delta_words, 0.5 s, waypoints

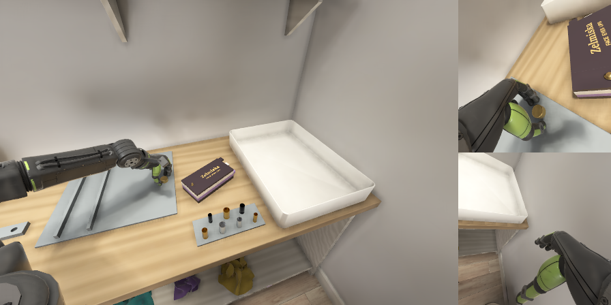R 418 302 126, 0 100 0, 39 0 92, 96, tips 15 -12 123, 21 106 124, 4 106 125, -13 107 122, -28 104 102. L -256 518 512, -1 100 0, -23 -1 -97, 39, tips 15 -20 124, 23 -74 125, 6 -74 125, -10 -40 66, -21 -39 60. Base. Camera 544, 0 61 79, 100 0 0

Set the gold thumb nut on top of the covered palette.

R right 1 away 1 tipaway 0 L down 3 away 1 tipright 1 close 10t500495500i500505500m500505500r500500500l500501500 B500500500
